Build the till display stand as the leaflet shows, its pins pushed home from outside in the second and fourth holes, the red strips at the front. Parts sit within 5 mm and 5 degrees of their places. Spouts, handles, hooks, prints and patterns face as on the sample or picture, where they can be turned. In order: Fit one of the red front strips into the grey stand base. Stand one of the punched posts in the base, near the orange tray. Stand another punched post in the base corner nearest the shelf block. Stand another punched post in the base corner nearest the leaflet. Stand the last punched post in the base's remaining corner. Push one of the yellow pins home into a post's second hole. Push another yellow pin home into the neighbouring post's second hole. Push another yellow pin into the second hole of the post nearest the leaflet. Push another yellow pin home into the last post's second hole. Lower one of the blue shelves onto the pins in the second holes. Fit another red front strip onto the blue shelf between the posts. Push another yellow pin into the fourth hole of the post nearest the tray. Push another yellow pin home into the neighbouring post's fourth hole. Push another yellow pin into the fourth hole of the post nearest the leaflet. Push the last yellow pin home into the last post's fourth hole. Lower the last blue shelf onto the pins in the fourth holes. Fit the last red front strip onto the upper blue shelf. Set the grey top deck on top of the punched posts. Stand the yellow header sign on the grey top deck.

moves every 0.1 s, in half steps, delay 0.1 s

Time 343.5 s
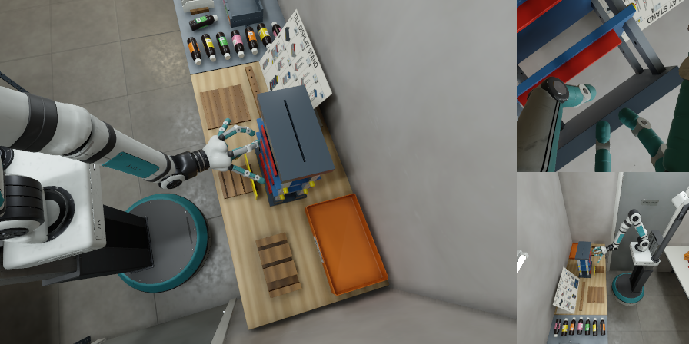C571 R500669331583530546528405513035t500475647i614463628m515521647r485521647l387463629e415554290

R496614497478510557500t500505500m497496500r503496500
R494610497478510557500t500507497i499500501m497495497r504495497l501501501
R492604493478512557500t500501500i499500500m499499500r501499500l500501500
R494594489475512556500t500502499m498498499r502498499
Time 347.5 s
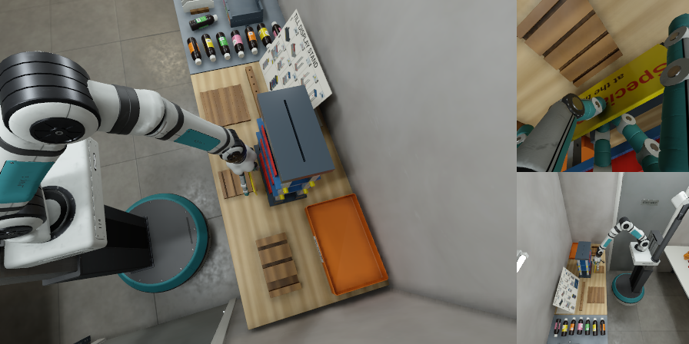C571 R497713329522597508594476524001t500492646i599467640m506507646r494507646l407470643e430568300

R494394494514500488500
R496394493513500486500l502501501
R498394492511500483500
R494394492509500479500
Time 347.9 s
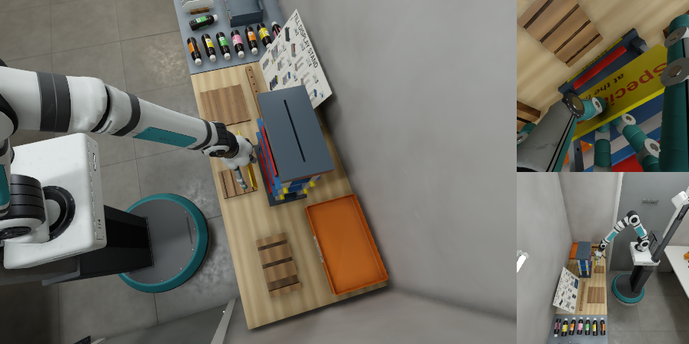C571 R496690328531593517592466521001t500492646i599467640m506507646r494507646l410471645e414555292

R490394494506500481500
R496392500497500490500
R506394506490502503500
R516396509486502516500
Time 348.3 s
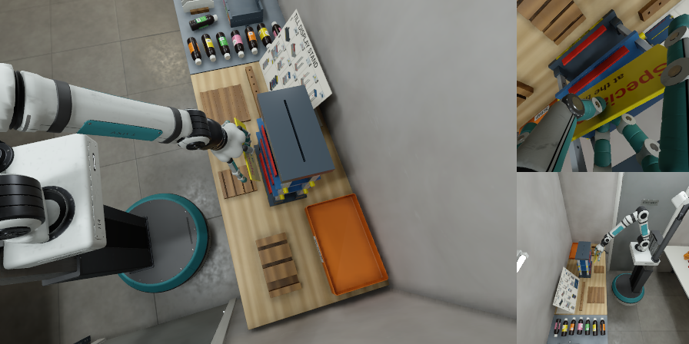C571 R495667328542588520587454520001t500492646i599467640m506507646r494507646l411471645e397546285

R523398510484500525500
R529400512483500532500
R533406512484500533500
R541416510487500532500
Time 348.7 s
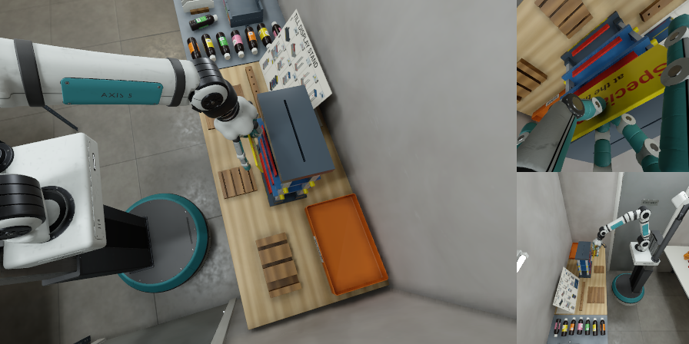C571 R500643330524597508594474524001t500492646i599467640m506507646r494507646l411471645e399547287

R552424509493500529500
R569444506501500515500
R585466503512500501500
R580490498519500488500
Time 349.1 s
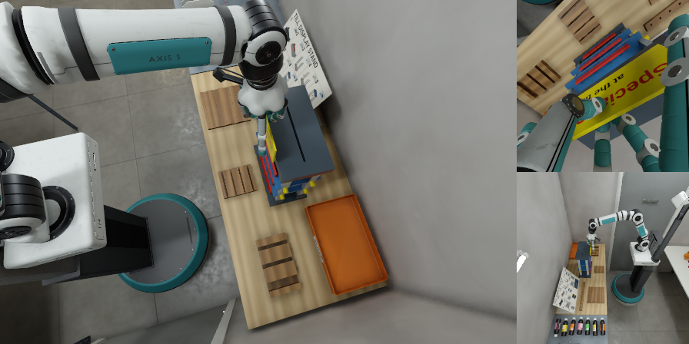C571 R511630333509600504596490525001t500492646i599467640m506507646r494507646l411471645e411553291

R570506495521502480500
R547512495518502479500
R529512496513502482500
R516506496508500489500m486483485r516479481
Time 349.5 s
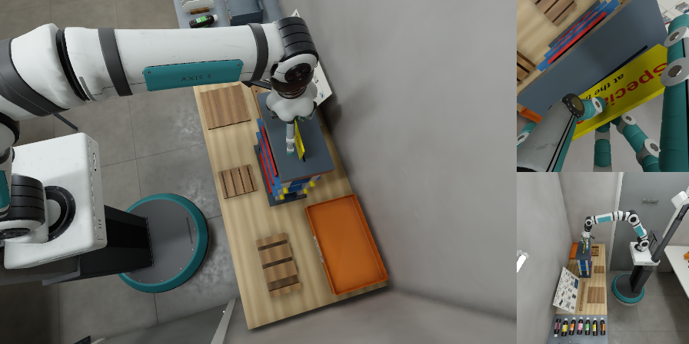C571 R526630333519597517595477522001t500492646i599467640m506507646r494507646l411471645e418556290

hold
hold
R496500497
hold
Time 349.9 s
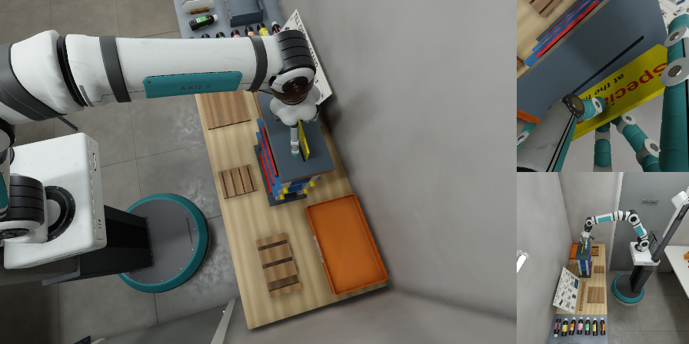C571 R529631333524595520594472521001t500492646i599467640m506507646r494507646l411471645e417556289

R497502499500502500500
R496508502497502499500
R496512500497502499500
R496508497
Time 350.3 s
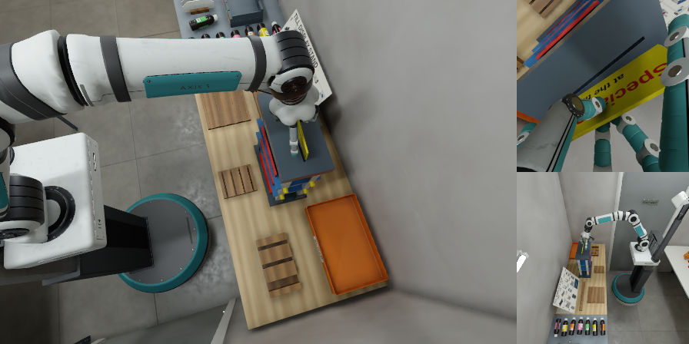C571 R528632333524595519594472520001t500492646i599467640m506507646r494507646l411471645e417556290

R498504496
R498502496
R495502496
R493502495501500502500
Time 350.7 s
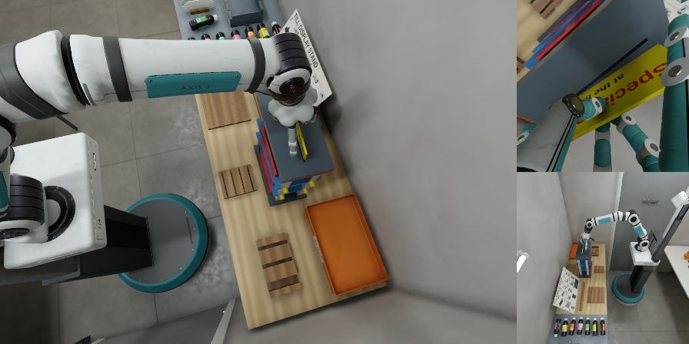C571 R528634333524595518594472520001t500492646i599467640m506507646r494507646l411471645e417556290

R503500496498498513500
R516500501493496526500
R522506499490496528500
R519510497489498522500
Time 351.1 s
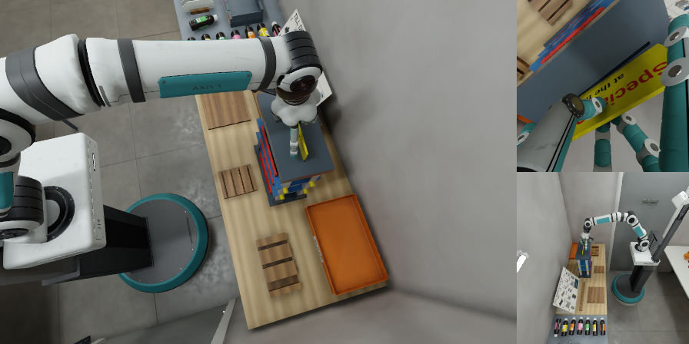C571 R529634333515597517596482522001t500492646i599467640m506507646r495507646l411471645e424561292

R504510500487500509500
R497514506487500500500m487484486
R492514511486500496500
R495512512486500496500
